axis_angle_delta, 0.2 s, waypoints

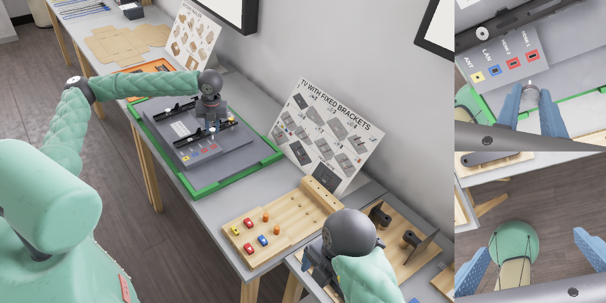R 519 -294 289, 0 0 -100, 0 -100 0, 110. L 657 413 165, 0 0 -100, 82 -57 1, 23. Camera 161 -462 1019, 39 61 -69, 84 -54 0

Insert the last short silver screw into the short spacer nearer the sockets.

right position: 0.0 0.0 0.0
left position: -2.7 4.8 0.0; rotation: 0.03 0.06 1.00 8.5; gripper: 1.4
